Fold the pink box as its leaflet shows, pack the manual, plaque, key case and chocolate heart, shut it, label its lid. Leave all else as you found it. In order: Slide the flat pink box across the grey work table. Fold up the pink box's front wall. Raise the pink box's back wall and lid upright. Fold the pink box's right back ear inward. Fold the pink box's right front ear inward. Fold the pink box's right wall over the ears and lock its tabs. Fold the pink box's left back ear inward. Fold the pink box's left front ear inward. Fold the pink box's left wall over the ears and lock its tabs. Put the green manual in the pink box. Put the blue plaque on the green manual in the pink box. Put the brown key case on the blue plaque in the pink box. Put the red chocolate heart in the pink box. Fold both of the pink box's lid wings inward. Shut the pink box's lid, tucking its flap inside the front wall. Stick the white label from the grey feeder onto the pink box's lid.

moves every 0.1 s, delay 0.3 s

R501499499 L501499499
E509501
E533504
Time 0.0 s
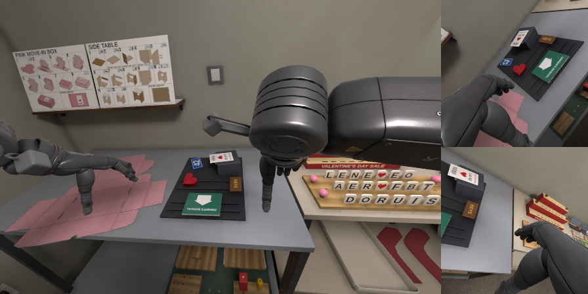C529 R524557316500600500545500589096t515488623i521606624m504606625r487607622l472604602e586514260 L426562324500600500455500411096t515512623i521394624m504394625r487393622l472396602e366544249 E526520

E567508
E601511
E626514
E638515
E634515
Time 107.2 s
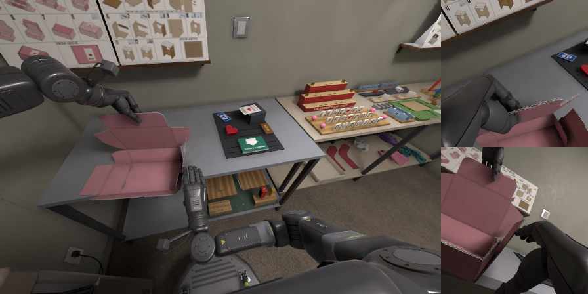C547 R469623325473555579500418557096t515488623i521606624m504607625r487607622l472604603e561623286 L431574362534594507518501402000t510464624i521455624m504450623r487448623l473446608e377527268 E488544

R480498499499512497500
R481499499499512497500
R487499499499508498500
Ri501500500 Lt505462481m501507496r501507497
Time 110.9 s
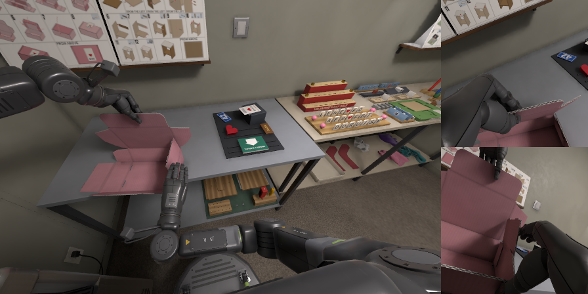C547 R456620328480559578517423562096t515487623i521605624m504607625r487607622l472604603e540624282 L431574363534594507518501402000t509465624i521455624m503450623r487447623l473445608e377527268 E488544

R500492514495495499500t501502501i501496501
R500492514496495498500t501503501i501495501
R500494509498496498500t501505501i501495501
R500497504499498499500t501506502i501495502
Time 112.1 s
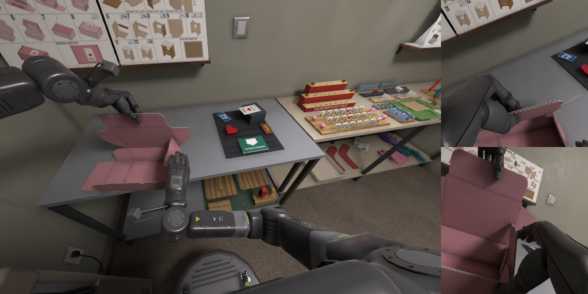C547 R455616336470565569512430571096t515487622i521597627m504607625r487607622l472604603e544621288 L431574363534594507518501402000t509464624i521455624m503450623r487447623l473445608e377527268 E488544

Rt500504500i501499500
Rt500503500
Ri501498500
Ri501498501
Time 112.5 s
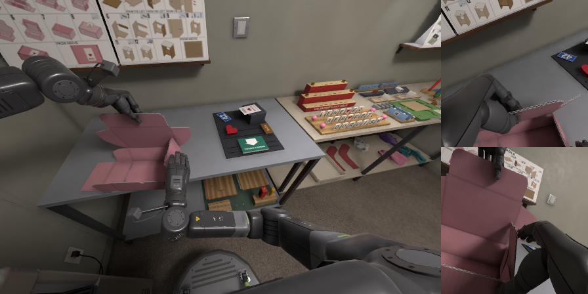C547 R455616336470566569512431571096t515489623i521597626m504607625r487607622l472604603e544621288 L431574363534594507518501402000t509464624i521455624m503450623r487447623l473445608e377527268 E488544

Ri501497501
hold
Ri501498501
hold
Ri500499500
Ri500500499
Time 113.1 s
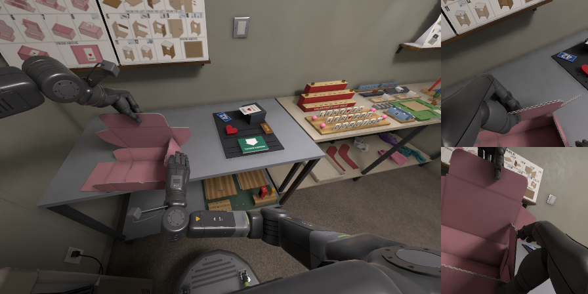C547 R455616336470566569512430571096t515490622i521596627m504607625r487607622l472604603e544621288 L431574363534594507518501402000t509464624i521455624m503450623r487447623l473445608e377527268 E488544

Ri501502499
Ri501501500
Ri501499501
hold
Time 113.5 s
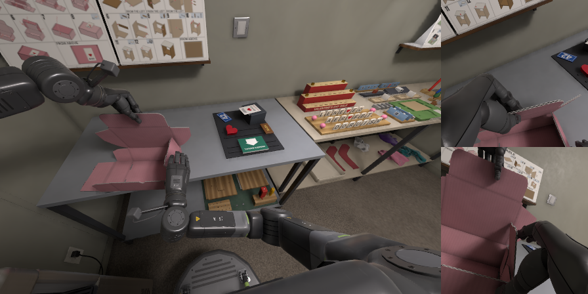C547 R455616336470566569512431571096t515490622i521597626m504607625r487607622l472604603e544621288 L431574363534594507518501402000t509464624i521455624m503450623r487447623l473445608e377527268 E488544

Ri501500500
R500499501500499499500i501501500
R495498503497497495500i501502499 Lm502510494r501508496
R490497505495494491500
R487497506493491488500i501502499
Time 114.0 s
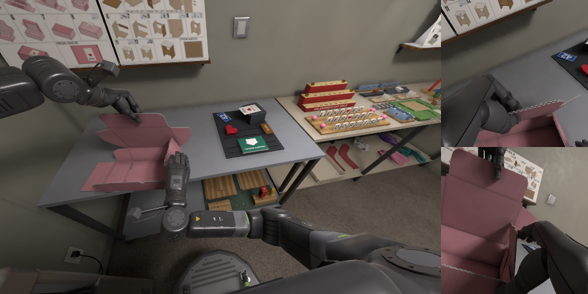C547 R455616336470566569512431571096t515490622i521597627m504607625r487607622l472604603e544621288 L431574363534594507518501402000t509464624i521455624m503450623r487447623l473445608e377527268 E488544

R487500505492489488500 Li497523486m501509495
R487503504492490488500e493489515
R488505504491490488500i502501500
R489508505489492488500i502500500 Lt507462482m502510494
